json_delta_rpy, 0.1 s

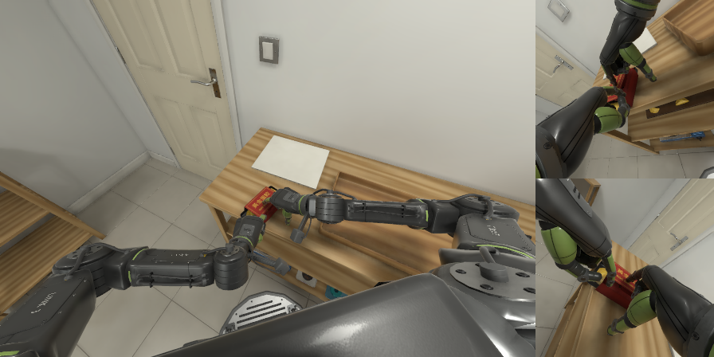R 388 -121 46, 19 14 -97, 78 58 23, 64, tips 15 -7 125, 15 100 125, 7 43 74, -10 40 66, -21 39 60. L 328 -41 34, 18 -7 -98, -90 40 -19, 0, tips 32 -78 94, 29 -110 121, 5 -40 64, -10 -38 59, -22 -38 54. Base. Head -14 50. Camera 96 -20 594, 62 -15 -77, -24 -97 0

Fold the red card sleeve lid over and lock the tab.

{"right": {"position": {"x": 1.5, "y": 1.9, "z": 1.1}}}
